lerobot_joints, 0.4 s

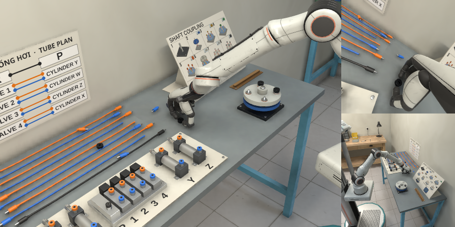R joints -38 42 88 -56 29 66, 665 414 -3, 0 1 -100, 99 10 0, 21, tips 24 37 154, 24 96 155, 9 62 106, -14 57 94, -30 56 84. Torso joints 516. Base. Camera -411 1035 880, 73 -39 -56, -50 -87 -4
{"j1.pos": -38.5, "j2.pos": 41.8, "j3.pos": 88.3, "j4.pos": -56.3, "j5.pos": 29.0, "j6.pos": 65.9, "grip.pos": 15, "thumb_x.pos": 23.8, "thumb_y.pos": 36.9, "thumb_z.pos": 154.5, "index_x.pos": 24.3, "index_y.pos": 95.6, "index_z.pos": 155.4, "middle_x.pos": 8.6, "middle_y.pos": 61.8, "middle_z.pos": 105.6, "ring_x.pos": -14.1, "ring_y.pos": 56.9, "ring_z.pos": 93.7, "little_x.pos": -30.3, "little_y.pos": 55.6, "little_z.pos": 84.2, "t1.pos": 515.6, "forward.pos": 0.0, "left.pos": 0.0, "turn_left.pos": 0.0}

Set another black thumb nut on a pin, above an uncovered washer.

{"j1.pos": -38.5, "j2.pos": 42.0, "j3.pos": 88.2, "j4.pos": -56.1, "j5.pos": 29.1, "j6.pos": 65.6, "grip.pos": 2, "thumb_x.pos": 24.0, "thumb_y.pos": 49.6, "thumb_z.pos": 154.5, "index_x.pos": 25.2, "index_y.pos": 83.3, "index_z.pos": 156.8, "middle_x.pos": 8.6, "middle_y.pos": 61.9, "middle_z.pos": 105.8, "ring_x.pos": -14.2, "ring_y.pos": 57.0, "ring_z.pos": 93.2, "little_x.pos": -30.0, "little_y.pos": 55.2, "little_z.pos": 83.4, "t1.pos": 515.4, "forward.pos": 0.1, "left.pos": 0.1, "turn_left.pos": 0.0}
